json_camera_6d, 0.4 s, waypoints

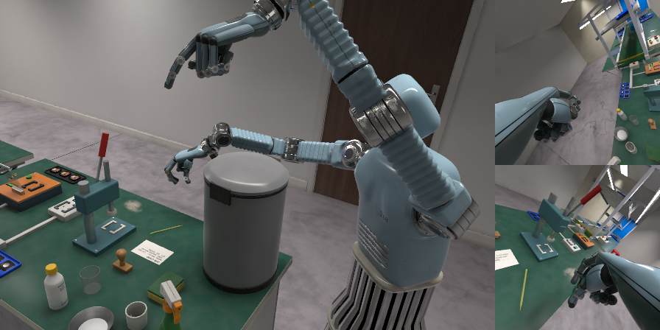R -251 57 1412, 0 92 40, -99 -5 12, 30, tips 16 66 127, 25 112 127, 6 113 127, -9 63 72, -21 61 63. L -79 -164 741, -6 90 43, 96 -6 27, 0, tips 34 -119 86, 32 -167 127, 6 -63 69, -9 -58 63, -21 -58 57. Camera 840, 6 -90 -43
{"right": {"position": [-0.251, 0.057, 1.412], "rotation": [-0.133, 0.393, -0.910, -0.991, -0.052, 0.123], "gripper": 0.030, "thumb": [0.016, 0.066, 0.127], "index": [0.025, 0.112, 0.127], "middle": [0.006, 0.113, 0.127], "ring": [-0.009, 0.063, 0.072], "little": [-0.021, 0.061, 0.063]}, "left": {"position": [-0.079, -0.164, 0.741], "rotation": [-0.269, -0.433, 0.860, 0.961, -0.063, 0.269], "gripper": 0.000, "thumb": [0.034, -0.119, 0.086], "index": [0.032, -0.167, 0.127], "middle": [0.006, -0.063, 0.069], "ring": [-0.009, -0.058, 0.063], "little": [-0.021, -0.058, 0.057]}}

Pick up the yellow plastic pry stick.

{"right": {"position": [-0.271, 0.093, 1.428], "rotation": [-0.179, 0.388, -0.904, -0.984, -0.068, 0.165], "gripper": 0.031, "thumb": [0.016, 0.066, 0.126], "index": [0.026, 0.112, 0.127], "middle": [0.006, 0.112, 0.127], "ring": [-0.010, 0.063, 0.072], "little": [-0.020, 0.061, 0.063]}, "left": {"position": [-0.078, -0.164, 0.741], "rotation": [-0.269, -0.433, 0.860, 0.961, -0.063, 0.269], "gripper": 0.000, "thumb": [0.034, -0.119, 0.086], "index": [0.032, -0.167, 0.127], "middle": [0.006, -0.062, 0.069], "ring": [-0.009, -0.058, 0.064], "little": [-0.021, -0.058, 0.057]}}
